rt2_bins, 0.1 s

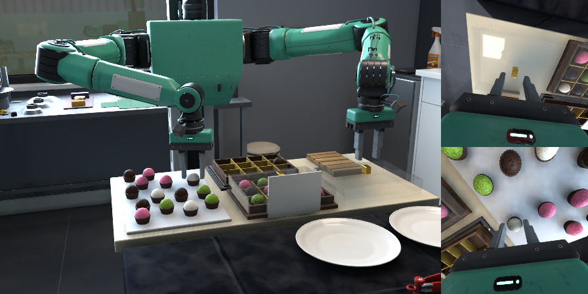R 561 -86 799, 0 0 -100, -29 -96 0, 39. L 681 359 854, 0 0 -100, 5 -100 0, 40. Base. Camera 1707 -236 1205, -94 19 -28, 20 98 -2

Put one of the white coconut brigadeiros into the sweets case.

0 127 128 128 128 128 128 172 128 128 128 128 128 128 162 128 128 128
